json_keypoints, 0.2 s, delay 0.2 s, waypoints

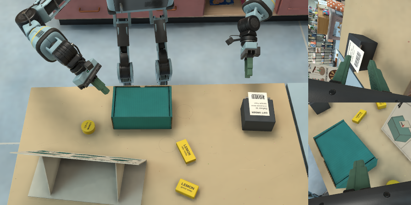R 651 -190 184, 37 61 -70, 86 -51 0, 0. L 589 394 121, 87 -14 -47, -46 7 -88, 36. Base. Camera 1604 -93 1427, -57 5 -82, 11 99 -1
{"right": {"points": [607.3, -263.5, 267.5, 642.9, -184.9, 183.5, 660.0, -195.1, 183.6]}, "left": {"points": [484.6, 409.7, 177.0, 576.3, 395.4, 96.0, 602.3, 391.6, 145.5]}, "base": [0.0, 0.0, 0.000]}

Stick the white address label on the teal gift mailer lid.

{"right": {"points": [606.4, -262.5, 267.8, 642.4, -184.0, 183.9, 659.6, -194.4, 184.0]}, "left": {"points": [506.6, 427.2, 157.7, 597.9, 412.9, 76.3, 624.2, 409.4, 125.6]}, "base": [0.2, -0.1, 0.000]}
